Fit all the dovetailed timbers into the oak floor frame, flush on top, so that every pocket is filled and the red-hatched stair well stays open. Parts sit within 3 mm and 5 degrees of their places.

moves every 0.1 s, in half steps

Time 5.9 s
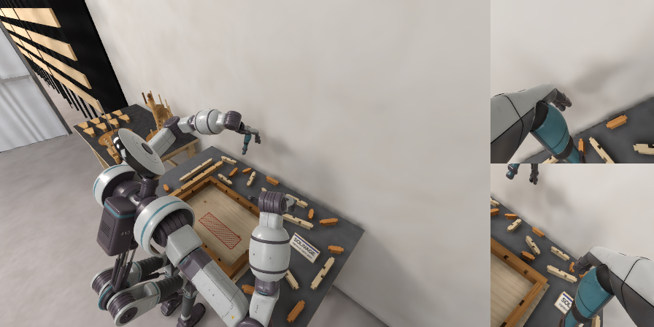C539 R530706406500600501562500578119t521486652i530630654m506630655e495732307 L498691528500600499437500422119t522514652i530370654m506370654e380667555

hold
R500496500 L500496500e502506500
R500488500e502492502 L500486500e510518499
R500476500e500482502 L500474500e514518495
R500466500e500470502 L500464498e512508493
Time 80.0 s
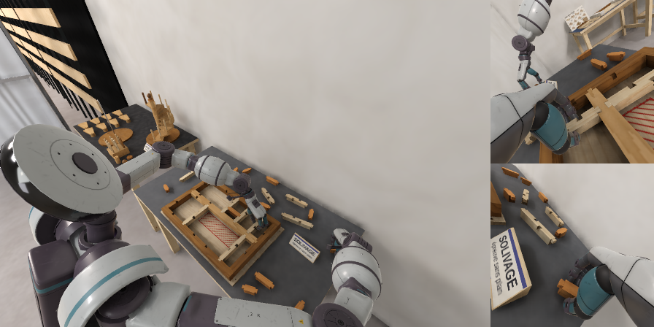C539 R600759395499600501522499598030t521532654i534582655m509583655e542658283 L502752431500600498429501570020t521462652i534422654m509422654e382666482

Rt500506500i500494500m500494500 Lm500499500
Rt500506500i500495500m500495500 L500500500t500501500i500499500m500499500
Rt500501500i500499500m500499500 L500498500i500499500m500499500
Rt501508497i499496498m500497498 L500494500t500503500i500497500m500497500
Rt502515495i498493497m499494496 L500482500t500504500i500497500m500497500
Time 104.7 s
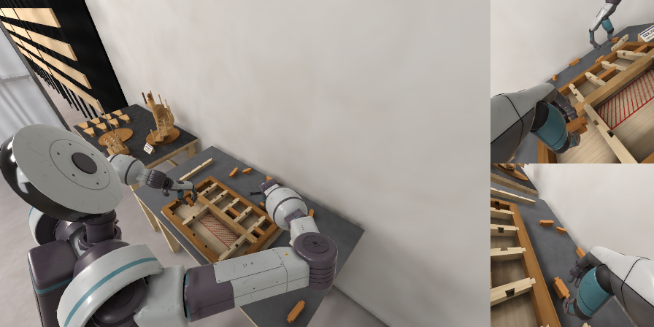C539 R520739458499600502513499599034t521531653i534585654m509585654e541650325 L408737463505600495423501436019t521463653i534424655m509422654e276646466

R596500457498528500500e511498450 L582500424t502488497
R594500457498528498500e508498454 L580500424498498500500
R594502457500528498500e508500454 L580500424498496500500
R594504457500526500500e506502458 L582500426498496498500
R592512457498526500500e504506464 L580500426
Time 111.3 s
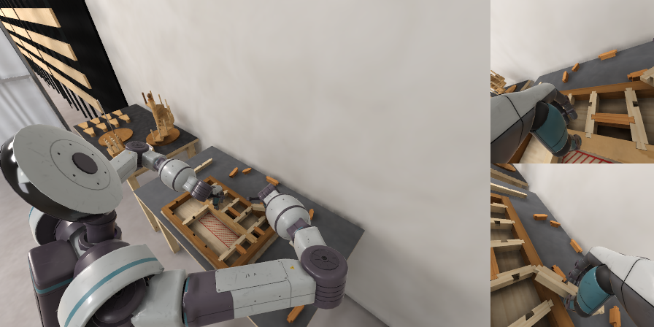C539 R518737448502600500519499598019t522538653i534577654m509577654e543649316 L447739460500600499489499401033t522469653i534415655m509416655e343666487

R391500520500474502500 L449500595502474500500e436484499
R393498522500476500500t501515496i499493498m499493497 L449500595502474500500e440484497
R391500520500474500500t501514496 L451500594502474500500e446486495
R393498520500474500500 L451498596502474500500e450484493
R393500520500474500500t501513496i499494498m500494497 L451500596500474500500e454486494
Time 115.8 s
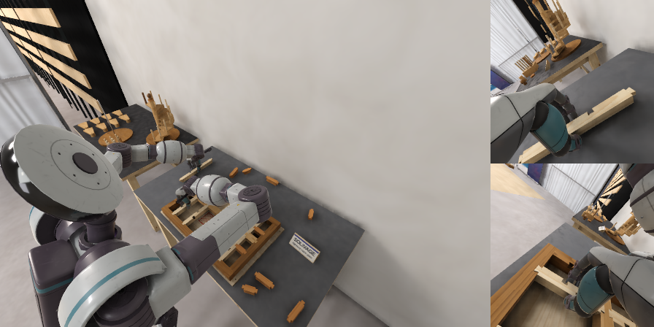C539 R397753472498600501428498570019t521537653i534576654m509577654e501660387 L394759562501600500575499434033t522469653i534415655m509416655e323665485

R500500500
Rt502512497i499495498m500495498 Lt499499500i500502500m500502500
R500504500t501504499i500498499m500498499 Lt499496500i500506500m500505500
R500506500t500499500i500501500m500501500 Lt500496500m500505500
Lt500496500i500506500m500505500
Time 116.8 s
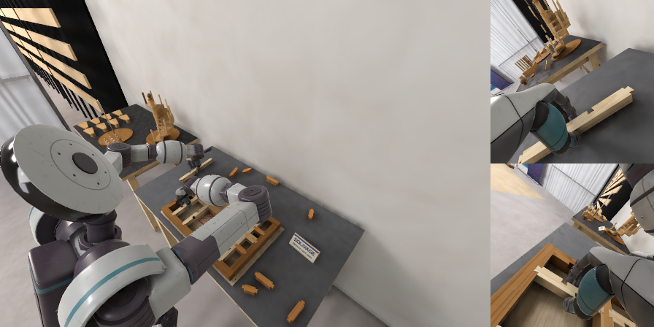C539 R397753472498600501428498570030t521531653i534582654m509582654e501661387 L394759561501600500575499434019t522462652i533423654m509423654e323665485

Rt500499500 Lt502481494i499510497m499509496
Lt502479494i499512497m499511496
Lt502480494
Lm500510496
R500498500 L500496500t501482495i499510497m500509497
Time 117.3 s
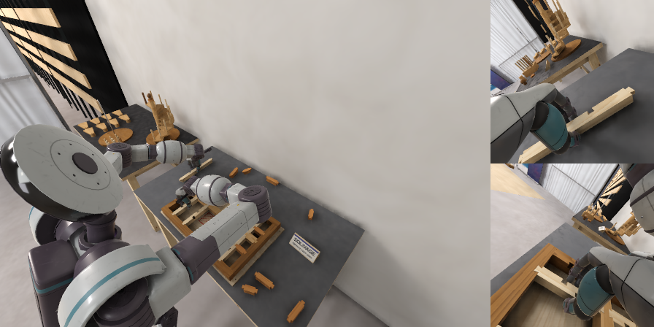C539 R397753472498600501428498570033t521531653i534584654m509584654e501661387 L394759561501600500575499434018t522462653i534423655m509423654e323665485

R500486500 L500484500t501483495i499509497m499508497
R504468498 L500466500t501484495
R517448489500504500500 L500438500t501485496i498508498m499508497
R535438476500508500500e540456472 L502416496500502500500m500507497
R560452459500512500500e555462453 L507414484500514500500t502486496
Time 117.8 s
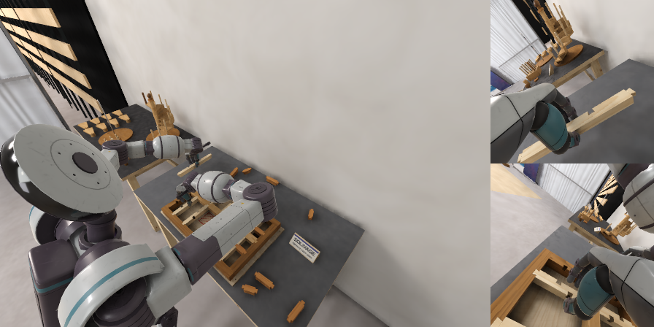C539 R402741468498600501431498573033t521531653i534584654m509584654e506654384 L394744561501600500574499433019t521462653i533423655m509423654e319661485

R579474446500516500500e568480433 L510434470500526502500i499507497
R587490440498518500500e570494424 L512464463500534502500
R589492443498518500500e566496417 L514486461498538500500t501487497
R589492445498518500500e562494415 L514496463498538500500t501486496
R587492442498518500500e557494413 L512498461498538500500t501484496i499508498
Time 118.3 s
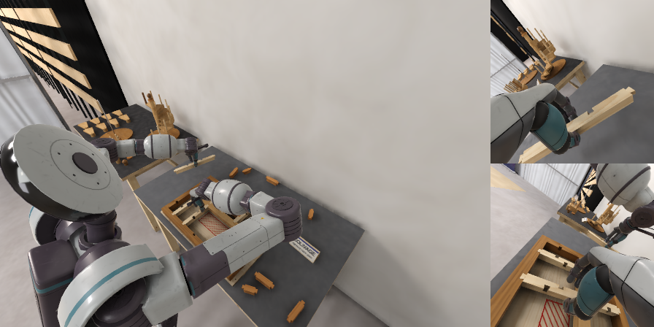C539 R426738452498600501444498583033t521531653i534584654m509584654e524651363 L397737551499600500548500412019t521463653i533423654m509423654e308655482

R585494440498516498500e553496411 L510502458498538500500m499507497
R587490442500516498500e549490406 L512496461500538498500
R587494440498518500500e545492404 L512502461498538500500
R587492442498518500500e539490402 L512500461498538500500
R587492442498518500500e533490402 L514500461498538498500t501486496
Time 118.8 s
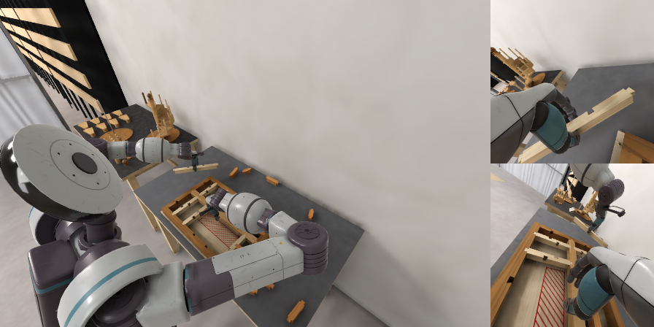C539 R449736436499600502459498591033t521531653i534584654m509584654e537650336 L401737540499600500513500401019t521462653i534423655m509423654e299653479

R587492442498518498500e529486401 L512498463500536498500
R587496442498518498500e525486399 L512500461500536500500
R587492442498518500500e519484399 L512498461498538500500i499507498
R587492442498518500500e515486397 L512502461498538500500
R587492442498518500500e509486398 L512502461498538498500t501487496m500506497
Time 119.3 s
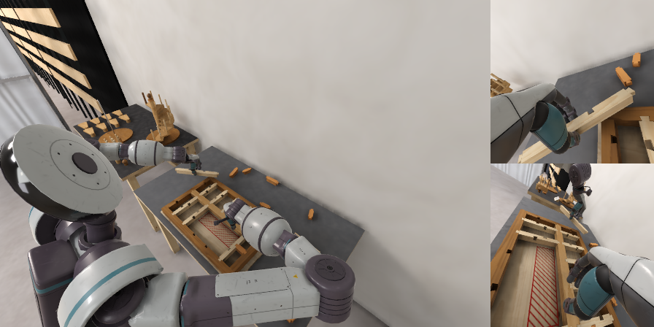C539 R473734420499600501475498597033t521531653i534584654m509584654e544647307 L404737529498600500478500403019t521462653i534423655m509423654e291651475

R589492443498518500500e503484400 L512498461498538498500
R587492442500518500500e499484398 L512500461498538500500
R587492442500518498500 L512500461500538500500t501485496i499508498m499507498
R587494442498518498500 L514500463500538498500t501484496
R587492442498518500500 L512500463498538498500m500508497
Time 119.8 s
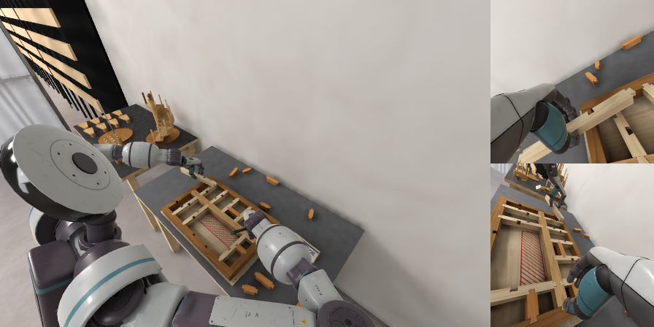C539 R497732404499600501492499600033t521531653i534584654m509584654e543644279 L408737518498600501444500417019t521462653i534423655m508423654e285650472

R587492442498518500500e482486413 L510500460498536500500i499508497m500508497
R589492443498518500500e480484417 L512500461498536500500t502486496
R589492443498516500500e478488421 L514500461498538500500i499507498m499507497
R587494442498518500500e476492423 L512500461498538500500t501487496
R587492444500518498500 L512500463500538500500
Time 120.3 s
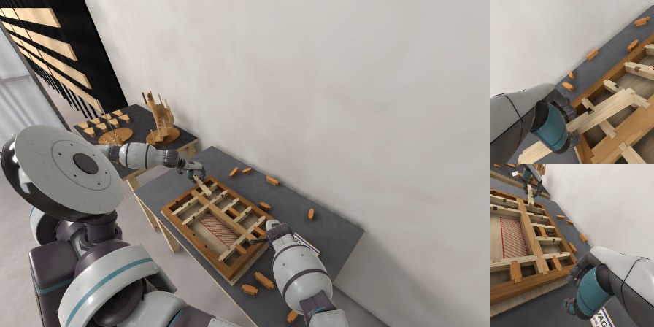C539 R521729388499600501509499600033t521531653i534584654m509584654e537641256 L411737507498600502419500442019t521462653i534423655m509423654e282649470

R587490442500518498500 L512498463500538500500
R587494440498518500500 L512502461498538500500
R585492444498518500500 L514498463498538500500
R579494450498516500500 L514500463498538500500t501485496e506492504
R558496463500512500500 L512500461498538500500
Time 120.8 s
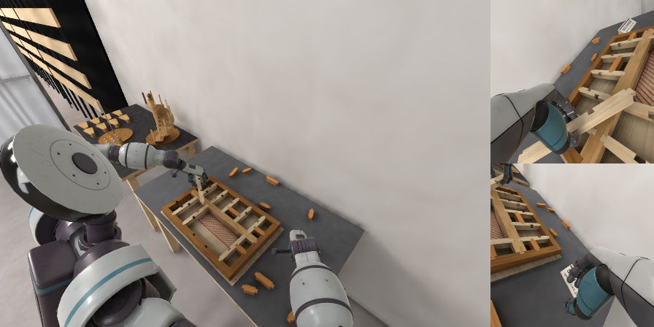C539 R544727373499600501525499597033t521531653i534584654m509584654e530642239 L415737497499600503403500474019t521463653i534423655m509423654e283648470

R537498478500508498500 L512500461498538500500
R517500489 L512502461498538500500
L512500463498536500500
L512500463498536500500
L512500461498538500500
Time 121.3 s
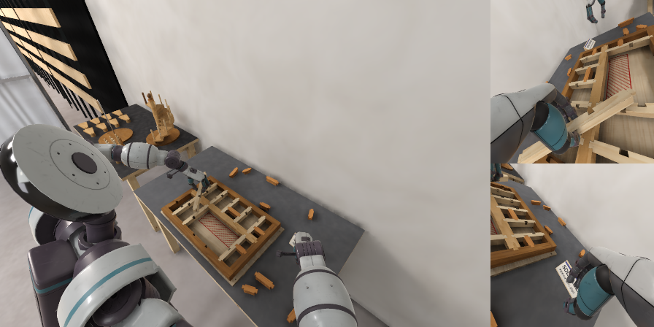C539 R547727371500600501527499596033t521531653i534584654m509584654e528642237 L418737486500600503400500510019t521462653i534423655m509423654e285649472

L514500461498538502500
L514500461500538502500
L514500461500538500500
L512500461498538500500
L512500463498538502500e533502518
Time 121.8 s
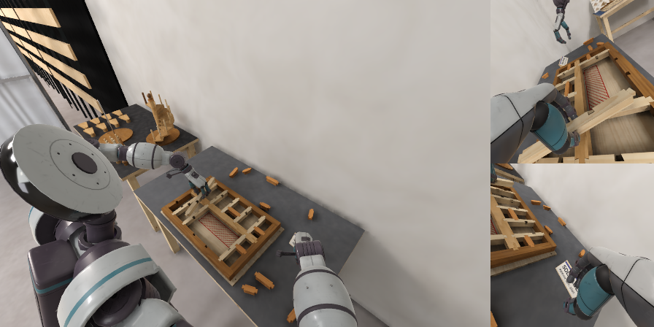C539 R547727371500600501527499596033t521531653i534584654m509584654e528641237 L421737475501600503410500544019t521462653i534423655m509423654e291651475

L512500461498538502500
L514498461500538500500
L514498461500538500500
L512500461500538502500
L512502461498538502500
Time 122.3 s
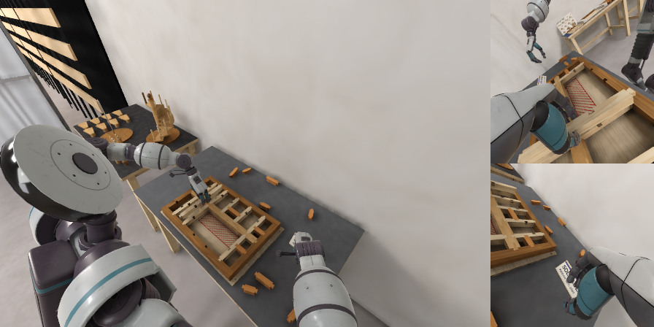C539 R547727371500600501527499596033t521531653i534584654m509584654e528642237 L425737464502600503432499573019t521462653i534423655m509423654e300652479

L512500461498538500500
L514500461500538500500e543504516
L514498461500536502500
L514498463500536502500
L512500461500538500500
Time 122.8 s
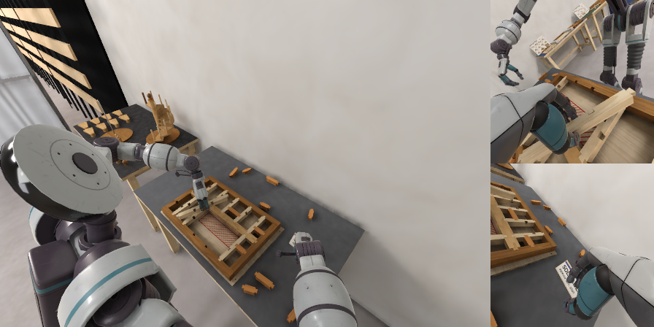C539 R547727371500600501527499596033t521531653i534584654m509584654e528642237 L428737454504600502462499593019t521462653i534423655m509423654e312655483

L512500461500538500500
L512500461498538502500
L514500463498538502500e557504513
L514500463500538500500e557498513
L514498461500538500500e556502511
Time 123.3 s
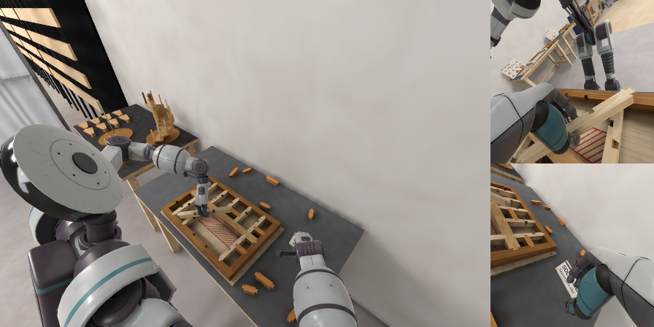C539 R547727371500600501527499596033t521531653i534584654m509584654e528642237 L432738443505600500498500600019t521462653i534423655m509423654e325656487

L512500459500538502500
L514498461500536500500
L514500461500536500500
L514500461500538500500
L514498461500538500500e568502502
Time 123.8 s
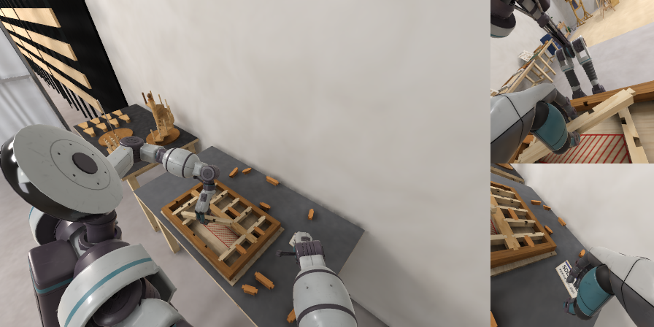C539 R547727371500600501527499596033t521531653i534584654m509584654e528642237 L435737433505600499530499596019t521462653i534423655m509423654e341659488

L514500461500538502500e566500501
L514500463500538502500e566502499
L512504461500536500500e564506497
L512506463500536500500
L510514466500532500500
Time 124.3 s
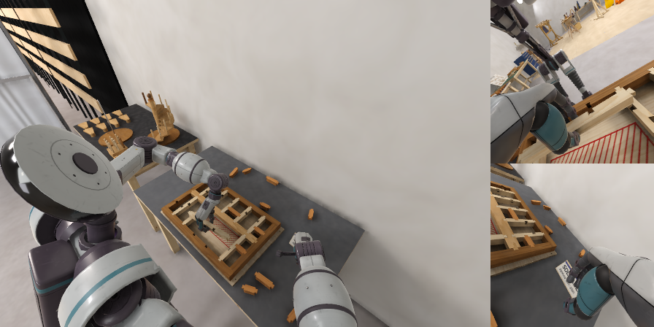C539 R547727371500600501527499596033t521531653i534584654m509584654e528642237 L439739422504600497564500577019t521462653i534423655m509423654e358660488

L507520476500522500500
L505524486500512502500
L502516496
hold
L498498500502500498500
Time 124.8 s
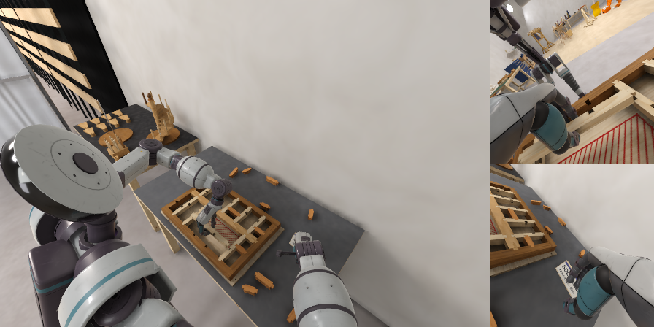C539 R547727371500600501527499596033t521531653i534584654m509584654e528642237 L440743419503600497570500572019t521462653i534423655m509423654e365663486

hold
L500498500500500500500
hold
L500500500
hold
hold
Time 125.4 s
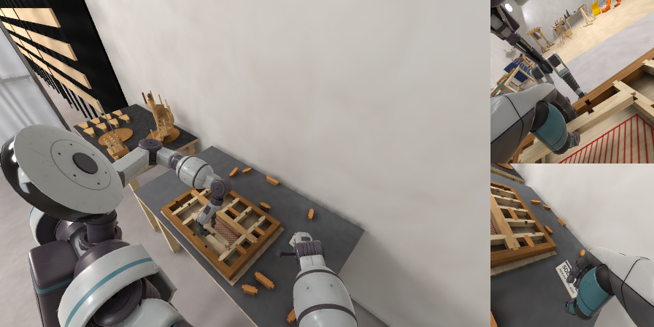C539 R547727371500600501527499596033t521531653i534584654m509584654e528642236 L439742419504600497570499572019t521462653i534423655m509423654e365663487

hold
L500504500500498502500
L498508502500498504500
L498514502
L500516500500500502500
L498512502
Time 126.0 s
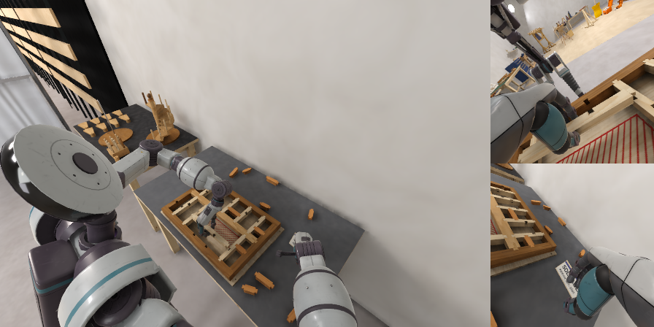C539 R547727371500600501527499596033t521531653i534584654m509584654e528642237 L439745419502600497569501572019t521462653i534423655m509423654e365665486

L494506506
L496506504504500502500e506494500
L500508500506500506500e520494497
L502510498
L502512498502500502500
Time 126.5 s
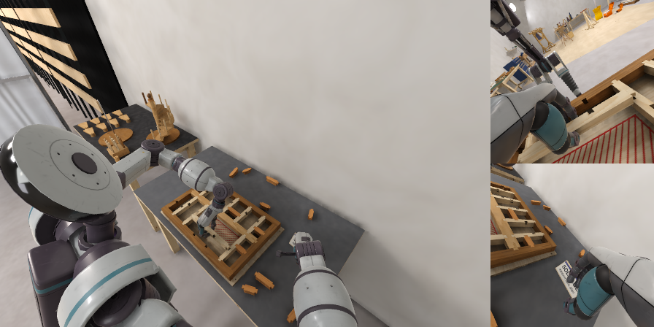C539 R547727371500600501527499596033t521531653i534584654m509584654e528641237 L439747420499600499569501573019t521462653i534423655m508423654e367665486

hold
L500502500
hold
hold
Lt503486496i499508497
hold
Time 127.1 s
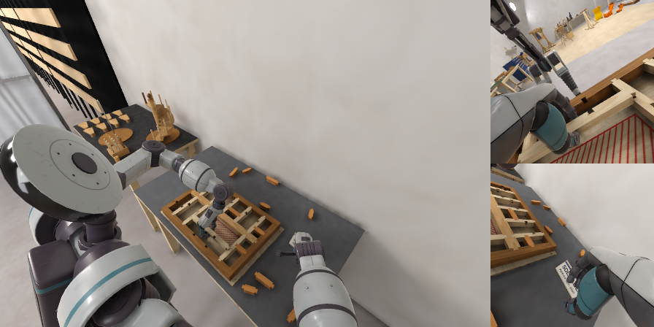C539 R547727371500600501527499596033t521531653i534584654m509584654e528642237 L439749419498600500569501573019t521463653i534423655m508423654e368665485

hold
L502498502
Lt502484496
L502500502i499509497
hold
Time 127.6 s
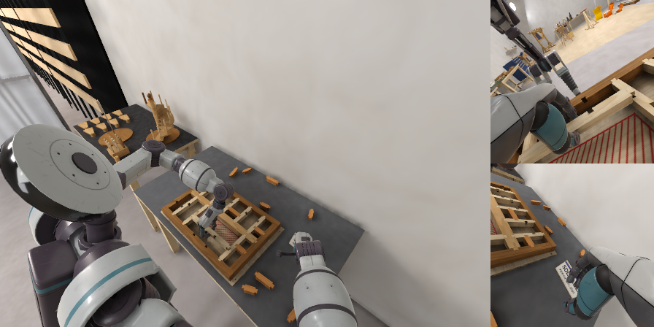C539 R547727371500600501527499596033t521531653i534584654m509584654e528642237 L439749420499600500569501573019t521462653i534423654m508423654e368665485

hold
hold
hold
hold
L500498500500502500500
hold
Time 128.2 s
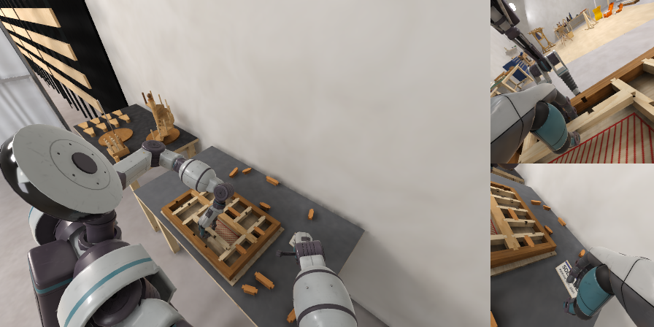C539 R547727371500600501527499596033t521531653i534584654m509584654e528642237 L439748420499600500569501572019t521463653i534423654m509423654e368665485

hold
Lt502485496i498508498
hold
hold
L498502500
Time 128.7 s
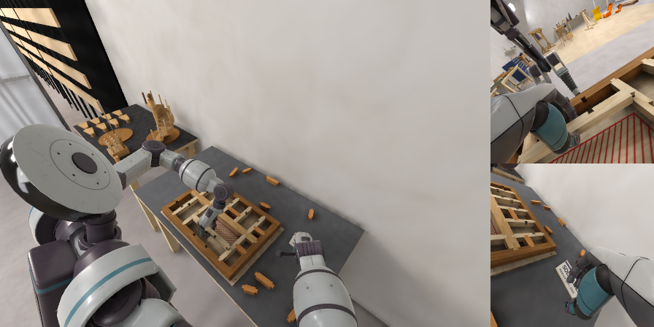C539 R547727371500600501527499596033t521531653i534584654m509584654e528642237 L439748420499600500569501572019t521463653i533423655m508423654e368665485

L498504498
L498508498
L500512500
L500514500
L500514500
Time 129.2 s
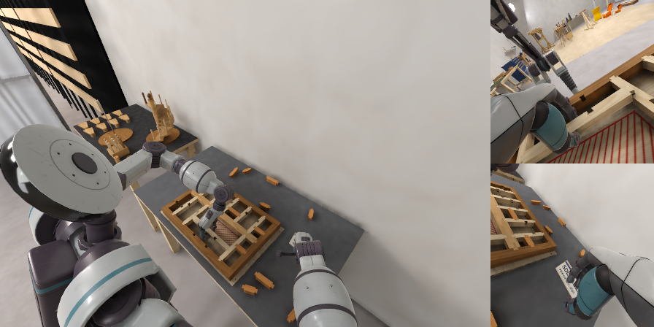C539 R547727371500600501527499596033t521531653i534584654m509584654e528642237 L439751420498600500569501572019t521463653i533423654m508423654e368667485

Lt502486496m500506498
L500504500
hold
hold
R498504492500494500500 L500504500t501489497i499506498m500504498
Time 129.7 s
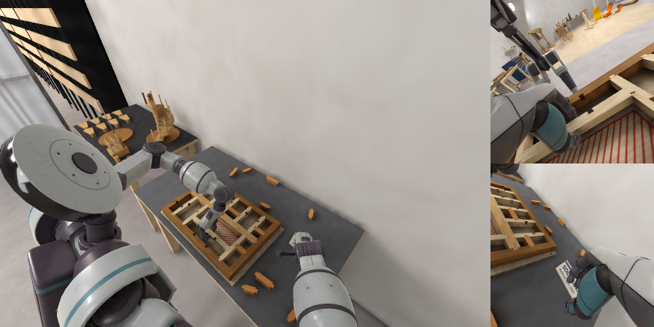C539 R547727371500600501526499597033t521531653i534584654m509584654e528642237 L439752420498600500569501572019t521463653i533423655m509423654e368668485

R497506484500488500500 L500506500t500496499i500502499m500501499
R494512470500480500500 Lt500501500i500499500m500499500
R490516455500470500500 L500500500
R491520447500466502500 L500498500t500501500i500499500m500499500
R489520445500464502500 L500494500t500501500i500499500m500499500
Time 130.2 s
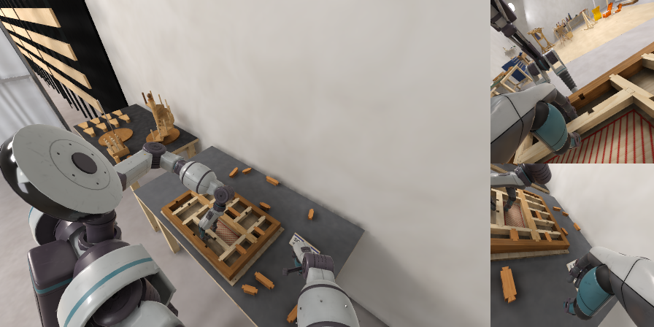C539 R545730362500600501505499600033t521531653i534584654m509584654e524642230 L439753420499600500569501572023t521465653i534422655m509422654e368668485

R489522445500462502500 L500484500t500503500i500497500m500497500
R489522445500460502500 L502468498t500505500i500494500m500494500e502482504
R489520445498460502500 L509448488500498500500e508472504
R489522443498462502500 L519438473500494500500t500501500e518472503
R489522443500462502500 L537452450500490500500e540486494
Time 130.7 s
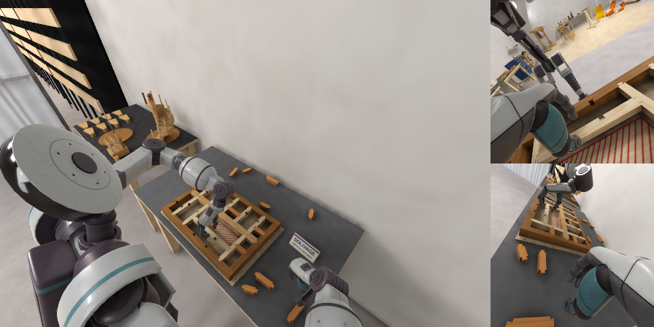C539 R541737346500600501466499594033t521531653i534584654m509584654e519643223 L442741416499600500567501574033t521469653i534415655m509415654e370663486

R489522443500462502500 L552474431500486500500e561502485
R491518443498462500500 L560490421500486500500e571512480
R491520443498462500500 L562500419498486500500e571518476
R491532449498466502500 L560502419498484498500e569518474
R490546459498472502500 L560500419498484498500e568516471
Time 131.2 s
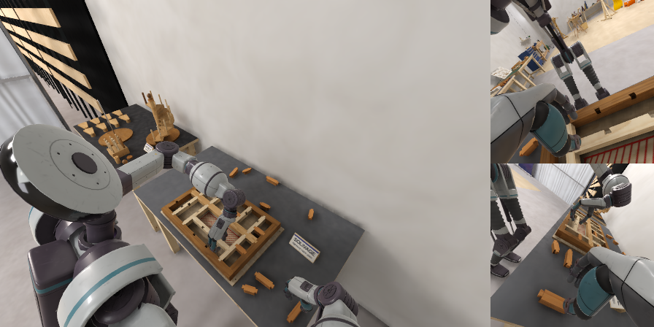C539 R539744331500600501437499578033t521531653i534584654m509584654e517644220 L458739394499600500556501583033t521469653i534415655m509415654e389665480

R493548476498482502500 L560502419498484498500e568516467
R500538492 L562500421498484498500e566514465
R500522498 L560500421500484498500e566514463
L558502419500486496500e566514461
L560502417498486496500e564512457
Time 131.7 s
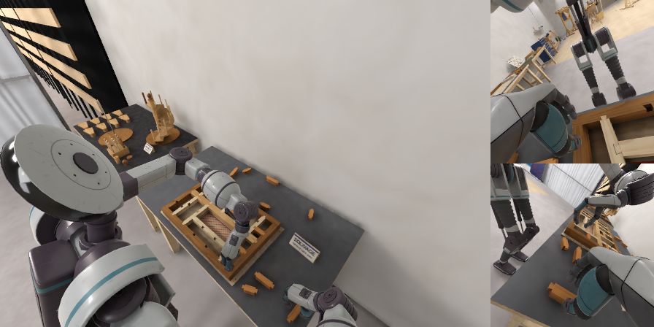C539 R538750329499600500433499574033t521531653i534584654m509584654e519645223 L474739372499600500544500590033t521469653i534415655m509415654e408669470

L560502419498484496500e562512455
L560506421498484498500e561512453
L558514423498486498500e557518451
L552532433500488496500e547524452
L539550446500490496500e532532458
